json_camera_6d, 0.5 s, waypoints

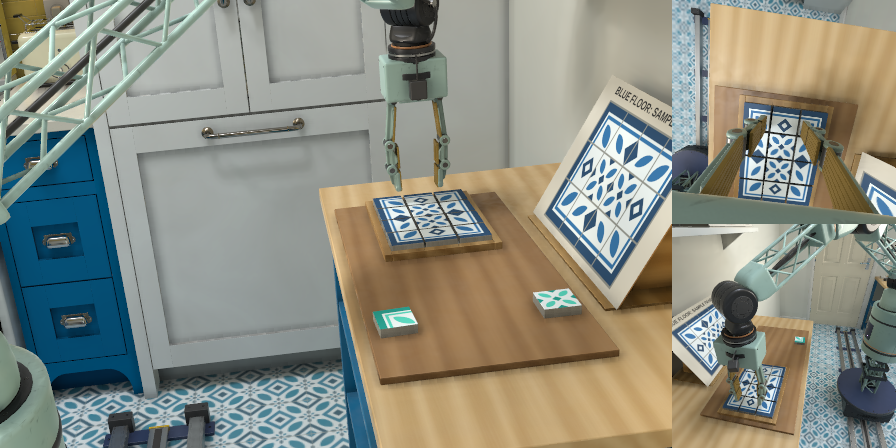R 163 -97 1739, 8 92 38, 99 -11 5, 69. Camera 667, -8 -92 -38
{"arm": {"position": [0.163, -0.097, 1.739], "rotation": [-0.092, -0.374, 0.923, 0.992, -0.111, 0.054], "gripper": 0.069}}

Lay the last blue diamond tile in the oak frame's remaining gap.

{"arm": {"position": [0.117, -0.153, 1.659], "rotation": [-0.092, -0.374, 0.923, 0.993, -0.108, 0.055], "gripper": 0.135}}
